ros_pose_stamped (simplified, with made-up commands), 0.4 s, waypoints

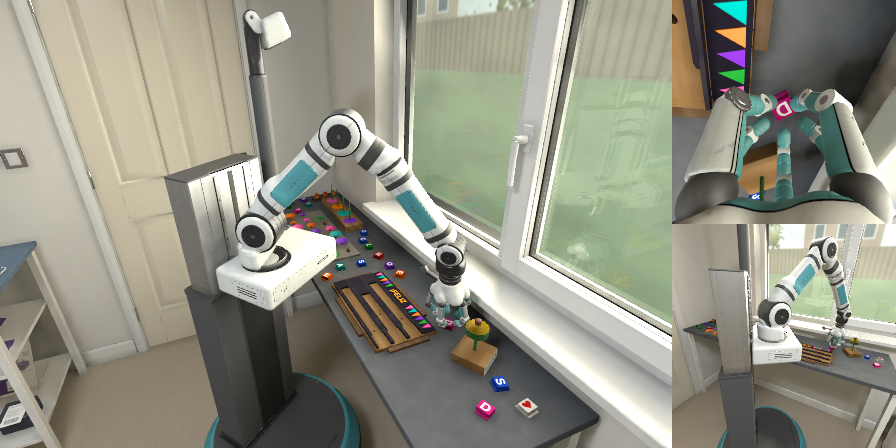R 535 238 41, -1 17 -99, 98 20 3, 38, tips 0 -27 147, 25 -8 146, 16 22 146, -16 22 146, -26 -8 147. Base. Camera 780 -669 776, -52 74 -42, 83 55 -6
pose: {position: {x: 0.5347, y: 0.2384, z: 0.0413}, orientation: {x: -0.629, y: -0.773, z: -0.064, w: 0.057}}
gripper: {position: 0.0377}
thumb: {thumb_x: 0.0000, thumb_y: -0.0271, thumb_z: 0.1465}
index: {index_x: 0.0245, index_y: -0.0077, index_z: 0.1458}
middle: {middle_x: 0.0157, middle_y: 0.0215, middle_z: 0.1464}
ring: {ring_x: -0.0160, ring_y: 0.0216, ring_z: 0.1462}
little: {little_x: -0.0259, little_y: -0.0083, little_z: 0.1465}
base: {forward: 0.0000, left: 0.0000, turn_left: 0.000}

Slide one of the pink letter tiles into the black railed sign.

pose: {position: {x: 0.5361, y: 0.2407, z: 0.0407}, orientation: {x: -0.693, y: -0.721, z: -0.003, w: 0.003}}
gripper: {position: 0.0378}
index: {index_x: 0.0259, index_y: -0.0085, index_z: 0.1466}
middle: {middle_x: 0.0158, middle_y: 0.0217, middle_z: 0.1463}
ring: {ring_x: -0.0155, ring_y: 0.0211, ring_z: 0.1462}
little: {little_x: -0.0256, little_y: -0.0078, little_z: 0.1459}
